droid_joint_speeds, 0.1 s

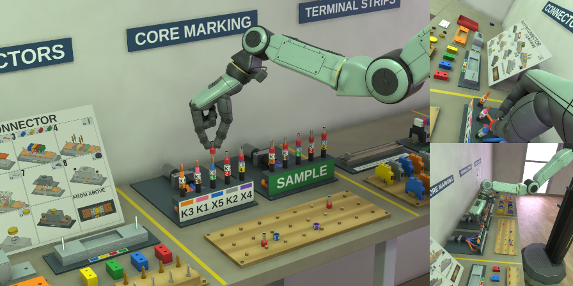R joints -10 40 61 28 -76 -42, 745 234 176, -5 4 -100, 60 80 0, 0, tips 19 44 148, 22 67 150, 8 53 76, -14 51 67. Torso joints 761. Base. Camera -477 1261 804, 71 -60 -37, -65 -76 -3

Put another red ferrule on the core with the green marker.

[0.00, -0.01, 0.00, 0.00, 0.02, -0.01, 1.00, 0.000, 0.000, 0.000, 0.000, 0.000, 0.000, 0.000, 0.000, 0.000, 0.000, 0.000, 0.000, 0.000, 0.000, 0.000, 0.00]
